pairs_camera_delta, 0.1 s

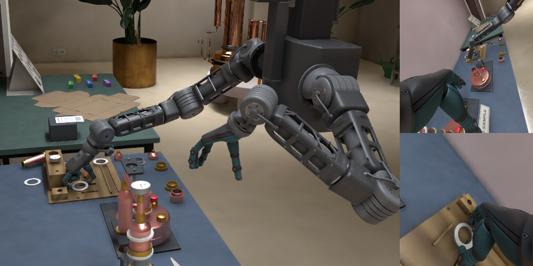R -436 190 1838, -3 84 54, -87 24 -44, 37, tips 15 11 113, 15 82 114, 6 44 74, -10 40 66. L 46 90 1258, -5 93 35, 81 24 -53, 96, tips 15 12 123, 21 -106 124, 4 -106 125, -13 -107 122. Base. Camera 851, 5 -94 -35

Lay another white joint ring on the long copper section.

R: position x=-1 y=+7 z=+5 rotation rx=+0.0 ry=+0.1 rz=-0.1 grip=-7 thumb thumb_x=+1 thumb_y=+5 thumb_z=-6 index index_x=+1 index_y=-4 index_z=-7 middle middle_x=+0 middle_y=+0 middle_z=+1 ring ring_x=+0 ring_y=+0 ring_z=+0 | L: position x=+0 y=+0 z=+0
